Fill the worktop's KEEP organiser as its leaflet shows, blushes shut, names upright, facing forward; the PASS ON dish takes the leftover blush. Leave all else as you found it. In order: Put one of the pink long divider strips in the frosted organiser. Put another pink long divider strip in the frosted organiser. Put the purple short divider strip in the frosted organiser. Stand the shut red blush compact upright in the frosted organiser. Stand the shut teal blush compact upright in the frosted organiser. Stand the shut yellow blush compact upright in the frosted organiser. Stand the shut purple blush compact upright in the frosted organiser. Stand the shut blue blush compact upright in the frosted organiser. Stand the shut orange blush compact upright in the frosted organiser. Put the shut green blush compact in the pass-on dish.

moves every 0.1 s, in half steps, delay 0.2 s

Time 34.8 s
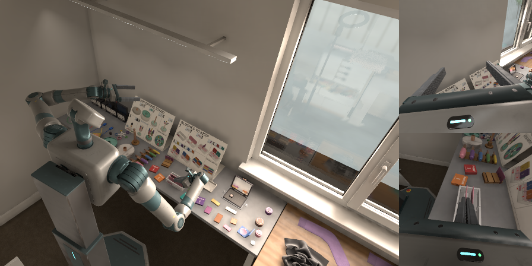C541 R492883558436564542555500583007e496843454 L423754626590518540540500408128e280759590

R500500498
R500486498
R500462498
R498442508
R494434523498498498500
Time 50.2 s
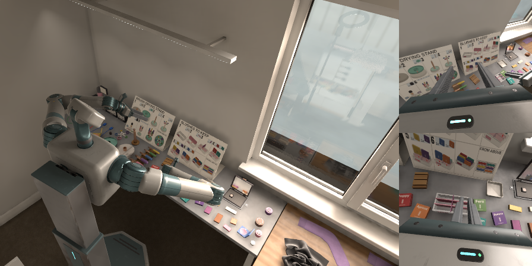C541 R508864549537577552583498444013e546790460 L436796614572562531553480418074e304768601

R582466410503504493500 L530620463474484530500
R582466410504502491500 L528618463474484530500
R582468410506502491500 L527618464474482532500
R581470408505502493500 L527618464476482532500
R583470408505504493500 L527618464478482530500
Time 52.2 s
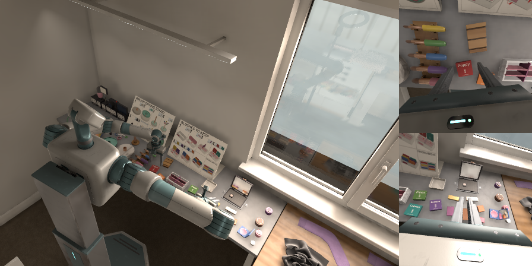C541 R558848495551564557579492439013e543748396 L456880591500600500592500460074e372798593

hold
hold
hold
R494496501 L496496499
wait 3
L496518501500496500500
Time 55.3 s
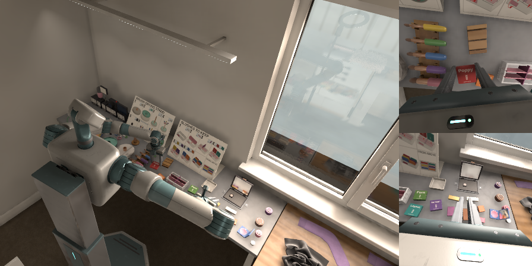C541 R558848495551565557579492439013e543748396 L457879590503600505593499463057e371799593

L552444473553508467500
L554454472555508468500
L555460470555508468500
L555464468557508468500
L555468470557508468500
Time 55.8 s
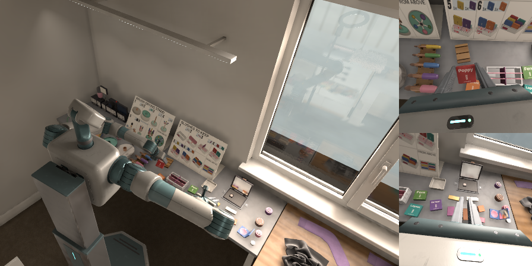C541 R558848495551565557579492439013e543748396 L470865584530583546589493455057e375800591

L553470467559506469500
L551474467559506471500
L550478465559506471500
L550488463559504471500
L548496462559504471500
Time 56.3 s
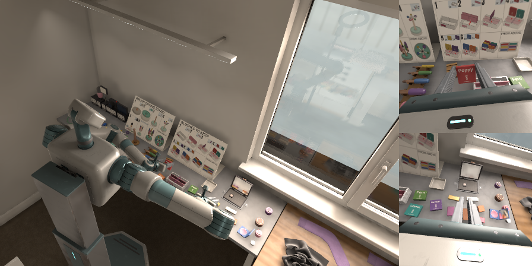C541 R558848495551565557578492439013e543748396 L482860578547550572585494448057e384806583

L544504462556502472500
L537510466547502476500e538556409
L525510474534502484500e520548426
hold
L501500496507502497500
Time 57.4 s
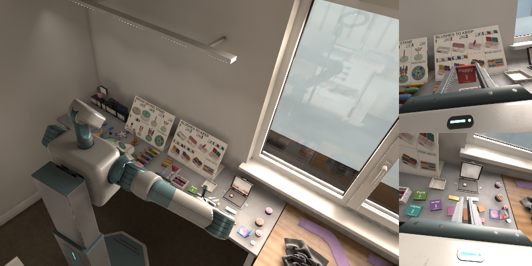C541 R558848495551565557579492439013e543748396 L493861569556500583583500444057e397820559

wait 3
L498514500e493518482
L498530500500498500500e485532471
L496538499e488534467
L496534499
L496530499
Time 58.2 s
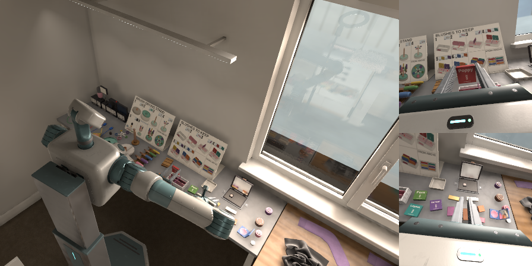C541 R558848495551565557579492439013e543748396 L493865569555500584584500445057e396823557

L496528499
L496526499
L496522499
L496522499
L496522499
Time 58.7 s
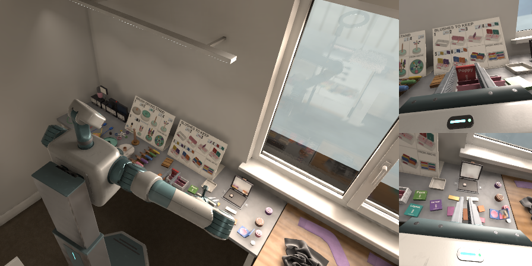C541 R558848495551565557579492439013e543748396 L493872569555500583583500445057e395827552

L496522499
L496518499
L496512499
hold
hold
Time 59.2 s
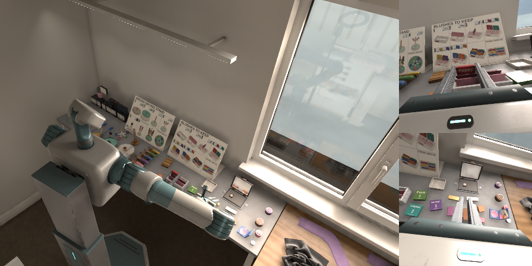C541 R558848495551565557579492439013e543748396 L493877569555500584584500445057e395829549

L498498500
hold
R496498501500500502540 L498498500500500500510
R486506511490502508540 L498498500500500500503
R473514523480502519540 L498494500
R458522537470502527525 L498478500
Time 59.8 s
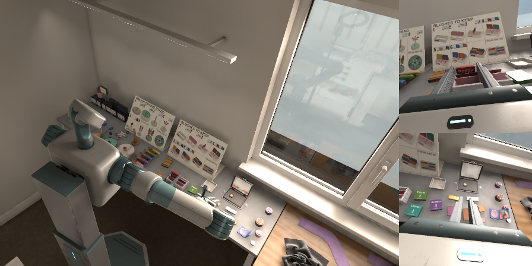C541 R557848496550566555578492438049e543748396 L493878569555500583583500445063e395829548

R449528541467502534500 L498460500
R444534546462502538500 L491444502498500500500
R438538547458504541500e532550598 L478434508496502501500e482470562
R433542550453504544500 L452438517491506504500e459464586
R429542552451504544500 L423444530486508510500
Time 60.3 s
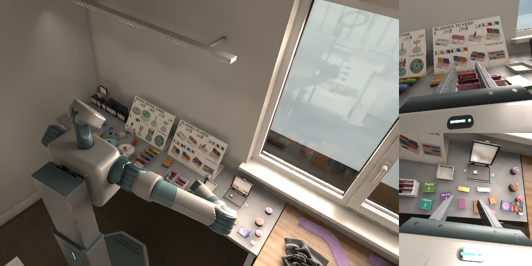C541 R547855505531589534579496438074e548757410 L491869570555502583583500445060e393826556

R429542552451504544500 L399456538481510513500
R427542551451504544500 L388460542479512514500
R429542550451504544500 L386464543479512514500e387444602
R431542552451504544500 L386466541479512514500e384436594
R431542550451504542500 L386468541479512514500e380430585
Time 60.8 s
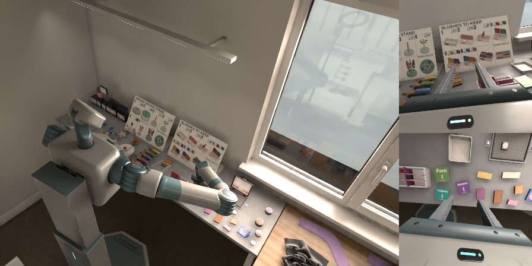C541 R534865516501600500578499437074e553767435 L473860577561518577579499439060e377818576

R431544552451504542500 L384470541477512514500e372424575
R436540549454504538500 L382472543477512514500e367414568
R445536542461504531500 L380474540477512514500e363408557
R462526529473504521500 L380476540477512514500e357400546
R479514512486502511500 L381476538477512516500e353394533
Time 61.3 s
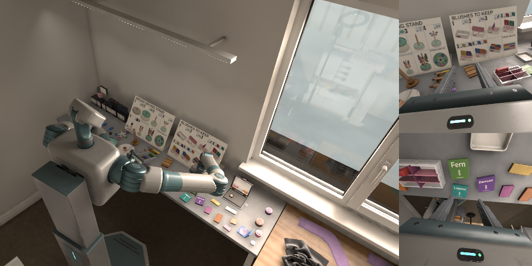C541 R518876529466586462575500434074e545783477 L445853588565540565572496431060e342798598

L381478538477512516500e350386520
L379480538477512516500e348380506
L387484535477512514500
L402488532479510512500
L430494523484508509500
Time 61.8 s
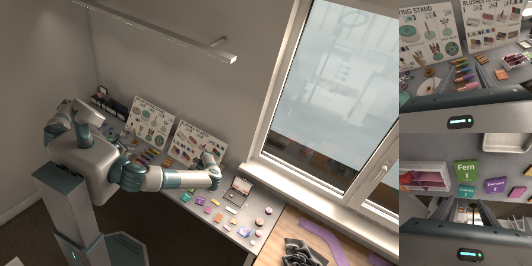C541 R516878531461581457575500434074e541786483 L421848596564557551566492426060e315778602

L463496511
hold
hold
hold
L498498500
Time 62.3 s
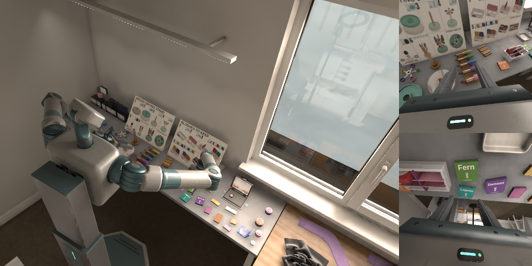C541 R516878531462582457575500434074e541786483 L409847600564564543563489423060e297765599

hold
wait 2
L500498498
R500500498
L503500496
hold
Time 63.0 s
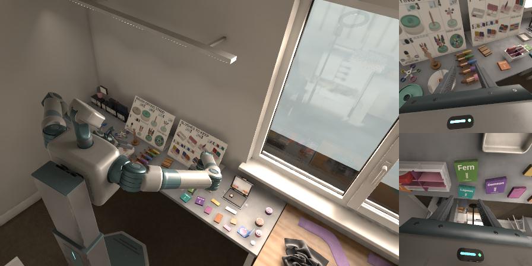C541 R516878531462582457575500434074e541786483 L409847600563564543563489424060e297764599

L500498498
hold
hold
R500518498
R502538500
R502548500
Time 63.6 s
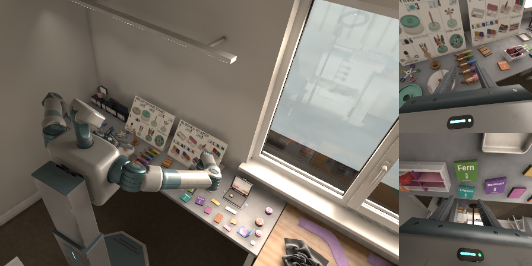C541 R516878531462582457575500434074e541786483 L410848600563564543563489424060e297765599

R500544500
R500536498502498498500
R498530498
R498520498
hold
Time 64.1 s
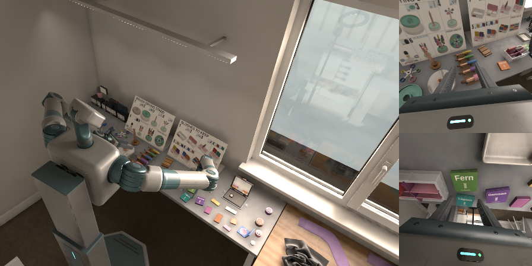C541 R517888531462582457575500434074e538792485 L410848600563564543563489424060e297765599

hold
hold
hold
R500498498500500500460
R500498498500500500460
R498498498500500500460
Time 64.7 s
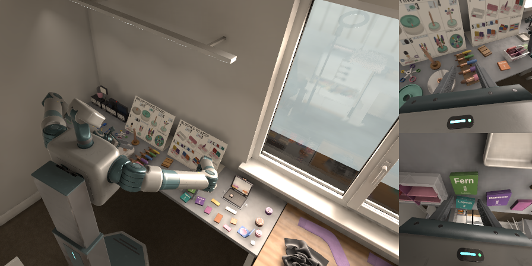C541 R517890531462582457575500434057e537793486 L410848600563564543563489424060e297765599

R498498500500500500490
R498486500500500500490
R500464498500500500490
R498444500
R496434501e520462492
R492432509511500494500
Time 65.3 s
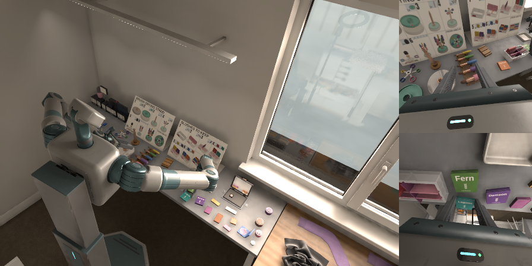C541 R517885531463582457575500434057e539790484 L410848600563564543563489424060e297765599

R493434517528500483500
R489438524542498473500
R486442532551498469500
R485448536553496465500
R485456538553496465500
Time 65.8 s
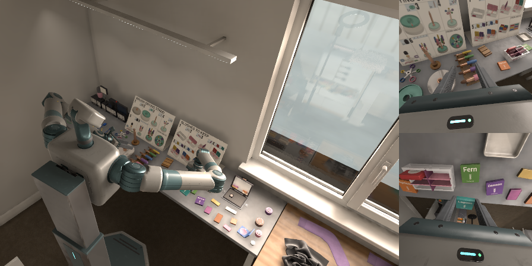C541 R515871536477594477576503436057e547779473 L410847600563564543563489423060e297765599

R484462540553496465500
R484468542554496463500
R482472539552496463500
R482474539552496461500
R485478538552496461500
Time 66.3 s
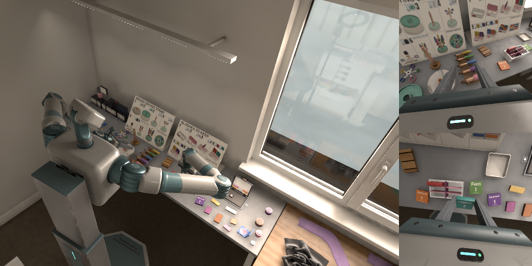C541 R512863544503599514579506440057e550776464 L410848600563564543563489424060e297765599

R485482538553496459500
R483490537553498459500
R483496537553498457500
R483504533548498460500
R485510528541498465500e463572513
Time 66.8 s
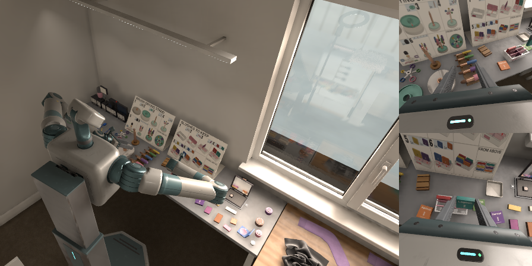C541 R509860553531580551583504444057e548785461 L410847600563564543563489424060e297765599

R491510517529500475500
R494506509517500485500
hold
hold
hold
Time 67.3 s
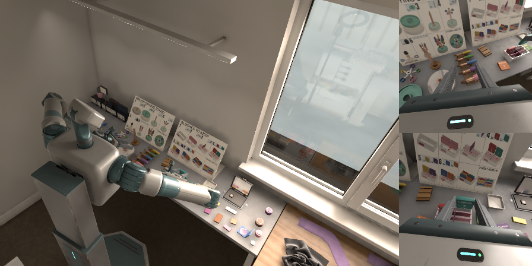C541 R506862558545557568583500445057e541799463 L409848600563564543563489424060e297765599

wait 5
R500514498498500502500
R502530500495500505500
R502538500
R502536500
R500532498498498500500
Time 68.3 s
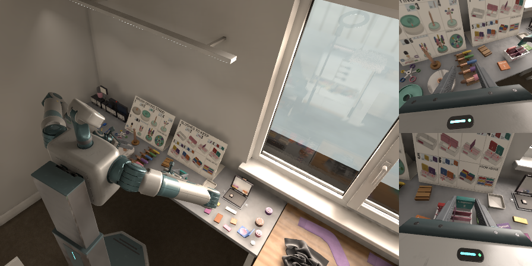C541 R506864558545559568583500445057e540800463 L409848600563564543563489424060e297765599

R501528496
R501526496
R501524496
R500522498
R500520498
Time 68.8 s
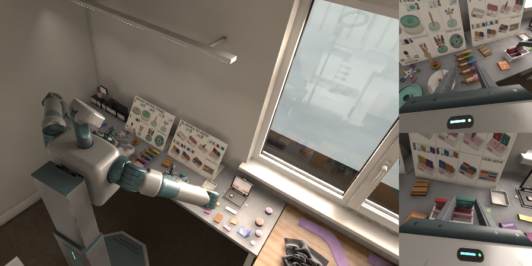C541 R507872558544560567584500445057e539802463 L409848600563564543563489424060e297765599

R500520498
R498518498
R498512498
hold
R500500498
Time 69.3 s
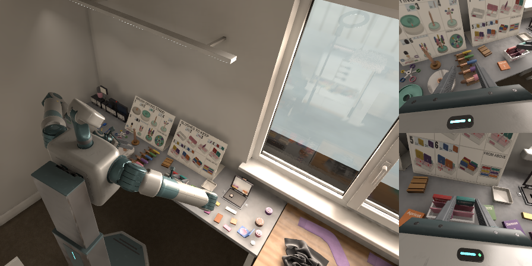C541 R507878558544560567584500445057e537805463 L409848600563564543563489424060e297765599

hold
hold
R500498498500500500510 L486502511488490500522
R500494498500500500503 L472506527476478497500
R498474498 L459508543464468497500
R501450496 L450512549458460496500
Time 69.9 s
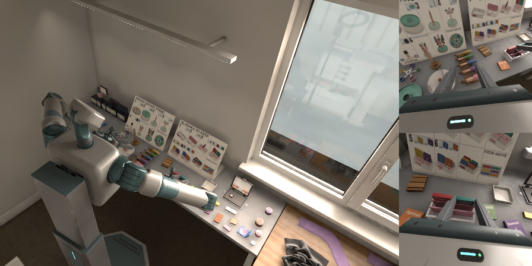C541 R507878558544560567584500445067e537805463 L408848601562566543566486426082e296763598

R511432486 L447512553456456496500
R524428468500502500500e531452475 L445514553456454498500
R545436444498504500500 L447514555458452498500
R562446420496504499500 L447516555457450500500e496464501
R575454406496504499500 L447518553459450500500e503466505
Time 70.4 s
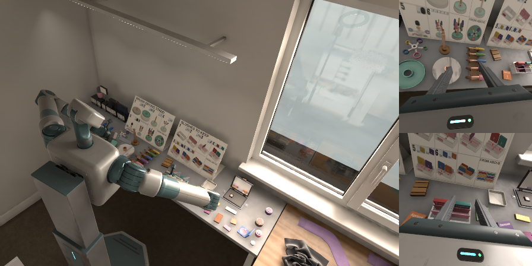C541 R509868556544560567584500445060e541799460 L398851612552576538583466455082e290758596

R578458403496504499500 L447516555463448501500e503470505
R578462403 L445518555465448503500e500494500
R578464403498504498500 L445518555467446504500e500502500
R578468401496504497500 L443522552466446506500
R578470401496504497500 L443520554468444506500
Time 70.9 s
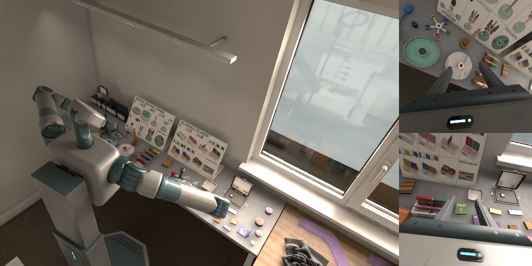C541 R527856534546562563582498443060e550779433 L385856626537588529591459508082e288752595

R580472399496504499500 L445520555472444507500
R580474399496504499500 L445520555474442507500
R580474399496506499500 L445520553476442510500
R578478401496506497500 L445518555478440510500
R570484412496504497500 L445520555479440512500
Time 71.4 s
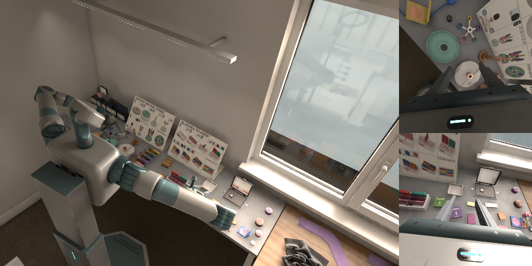C541 R545850511549563560580495440060e547759407 L372861639521596520578471556082e292752598

R557488427 L443522554481440513500e541508520
R535494456498502500500 L443522554483440513500e545510521
L445522555485440513500e551510522
R503498494 L443524554487440516500
L445524555488440518500
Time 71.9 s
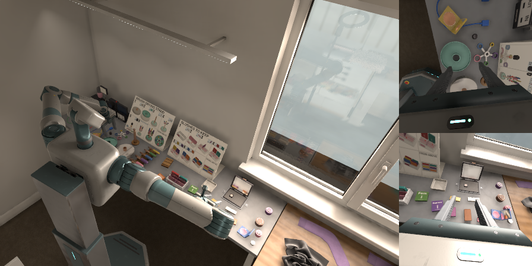C541 R558847495551564557578493438060e543748396 L360866652505599510544489589082e300754602

L443526554492440519500
L445524553494440519500
L451522546496446520500
L460518539497456516500
L473512523500472510500
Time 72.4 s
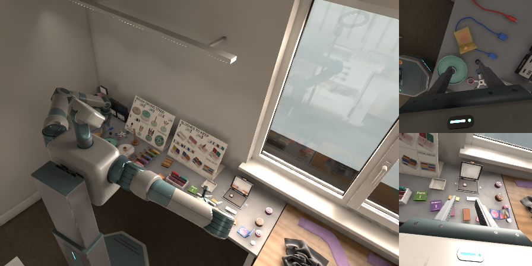C541 R558848495551564557578493438060e543748396 L349872664490600501503499600082e311759605

L486506510501488506500
hold
hold
hold
hold
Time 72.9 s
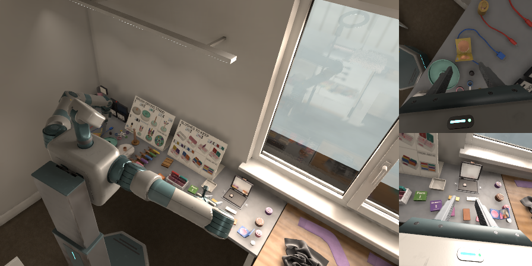C541 R558848495551564557578493438060e543748396 L343874669483598496482500598082e320765607

hold
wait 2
L501510496500506500460
L501522494500510500460
L503536494500508500460
L499540496500504500478e521528498
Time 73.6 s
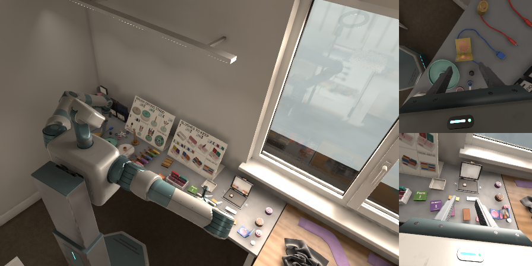C541 R558847495551564557578493438060e543748396 L344875669483598497484500599059e320766606

L483526495e508514500
L465504493
L453488491
L449482490
L449488492
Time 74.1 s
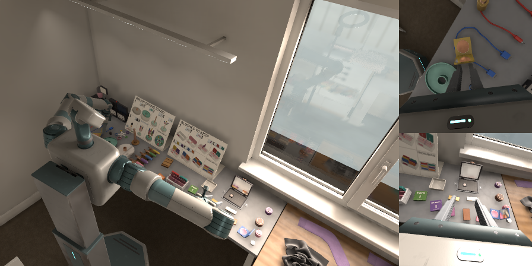C541 R558848495551564557578493438060e543748396 L340881668482598497487500599022e318767606

L449496492
L449508492
L453518491
L459528492
L465536493
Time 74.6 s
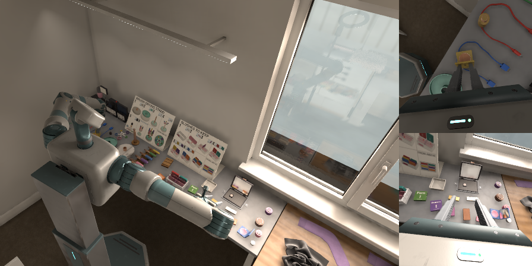C541 R558848495551564557578493438060e543748396 L329880666483598497487500599022e310767604

L474536495
L484530497
L493518497
hold
hold
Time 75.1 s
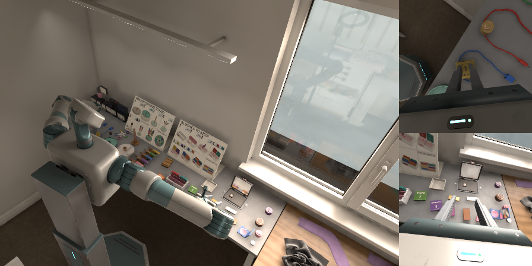C541 R558847495551564557578493438060e543748396 L323888666483598497487500599022e310772602

hold
L498500498
L504494499500500500540
L516482501500500500540
L532476502500500500540
L546480505500500500522e532490512
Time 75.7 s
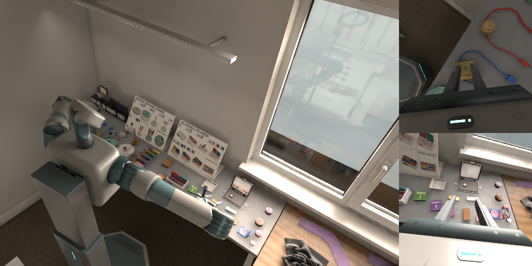C541 R558848495551564557578493438060e543748396 L323888666482598497487500599045e310772602

L544488504
L528494503
L510498500
hold
hold
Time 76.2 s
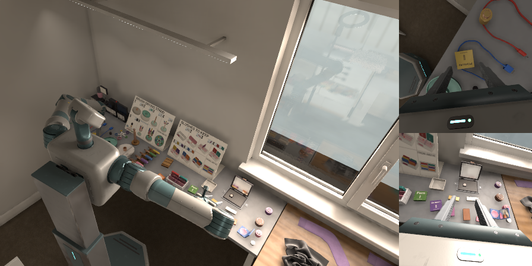C541 R558848495551564557578493438060e543748396 L331885667482598497487500599082e314770604

hold
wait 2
L498510498
L496520497
L494528497
L494528497
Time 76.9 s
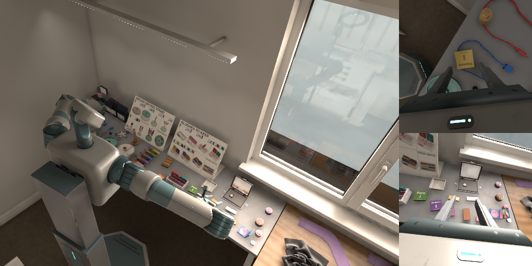C541 R558848495551564557578493438060e543748396 L331886667482598497487500599082e315771604

L496518497
hold
hold
hold
hold
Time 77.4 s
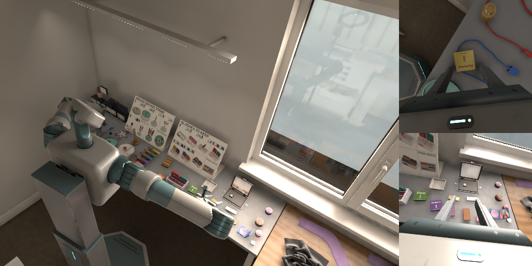C541 R558847495551564557578493438060e543748396 L330891666482598497487500599082e317774604

hold
L498498500500498500460
L498498500500498500460
L498500498500500500460
L498498498500500498490
L498496498500500498490
L498476498500500500490
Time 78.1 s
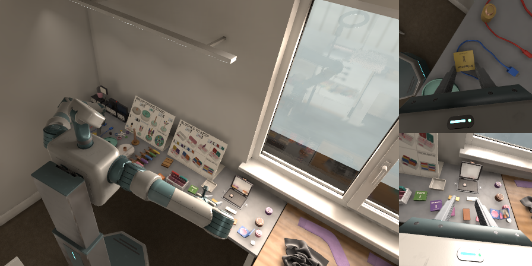C541 R558848495551564557578493438060e543748396 L330891667482598497486500599057e317775604

L500454498
L507436493502500498500
L519434485505498497500e465442501
L547442468512494492500e458436498
L576454452519488487500
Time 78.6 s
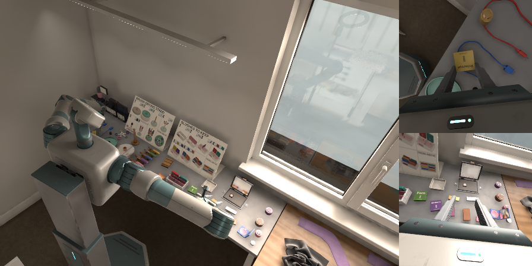C541 R558848495551564557578493438060e543748396 L331883666483599498486499599057e310766604

L598462437521486484500
L607464433522486482500e460478486
L609466431522486480500
L609470431525484478500
L611472432525484478500
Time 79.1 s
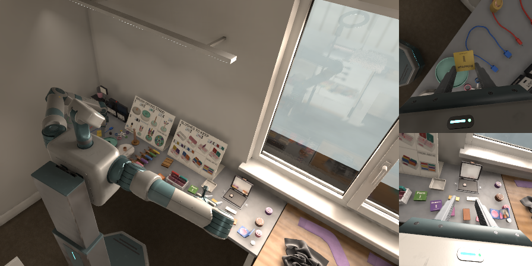C541 R558847495551564557578493438060e543748396 L348874656491599511478487597057e302757602

L609474431523486478500
L611476430523486476500
L611478430523486476500e521528506
L611480430523486476500e535532511
L611482432521486474500e546538513
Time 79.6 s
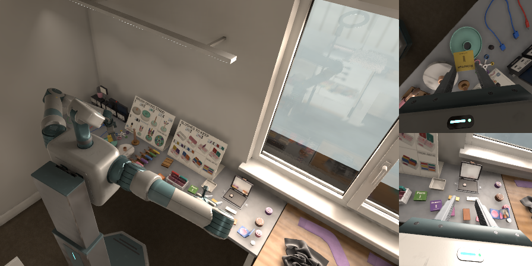C541 R558848495551564557578493438060e543748396 L373868640505595530464474589057e300758601

L611484430521486474500
L611484430521486474500
L609484429521488474500
L609484429520488471500e581572503
L609486429520490471500e589572501
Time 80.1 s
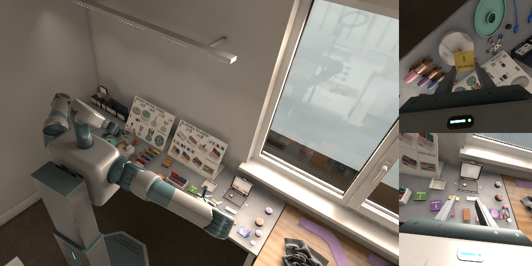C541 R558848495551564557578493438060e543748396 L401864623519585549447467578057e314772604

L609486429520490471500e599576495
L609486429520490471500e603582485
L609486429520490469500e606584478
L610488427518490469500e610582470
L610490427518492469500e611582460
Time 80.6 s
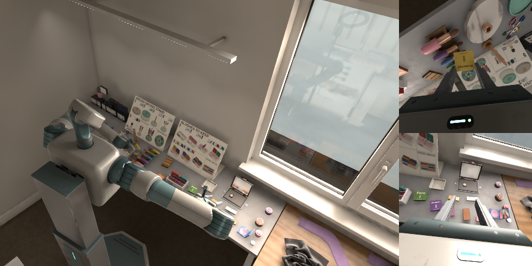C541 R558848495551564557578493438060e543748396 L424861608531572562435469569057e331785603

L610490427518492469500e611578452
L608492427518494469500e608574445
L608494427518496469500e605570439
L606498425516496468500e605564432
L606500425517496467500e602560424
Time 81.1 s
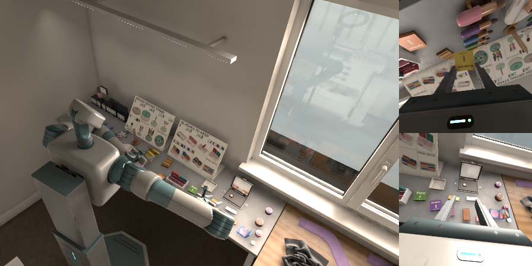C541 R558848495551564557578493438060e543748396 L449859592541554573423477560057e356804593

L606502425517496467500e599554419
L606504425517498467500e596548413
L604506426514500468500e591542409
L594508433514500472500e580534413
L578510444511502476500e566526423
